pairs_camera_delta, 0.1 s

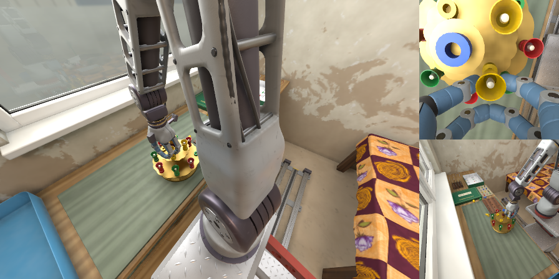R -168 53 563, 1 71 70, 89 32 -33, 18, tips 18 -15 146, 18 19 146, -18 5 141, -18 -4 141. Base. Head -53 45. Camera 623, 0 -71 -71

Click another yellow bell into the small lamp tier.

position x=+0 y=+5 z=+5 rotation rx=+0.1 ry=+0.0 rz=+0.0 grip=-14 thumb thumb_x=+0 thumb_y=+39 thumb_z=-26 index index_x=+0 index_y=-54 index_z=-43 middle middle_x=+0 middle_y=-38 middle_z=-32 ring ring_x=+0 ring_y=+38 ring_z=-33 | base forward=+0 left=+0 turn_left=+0.0
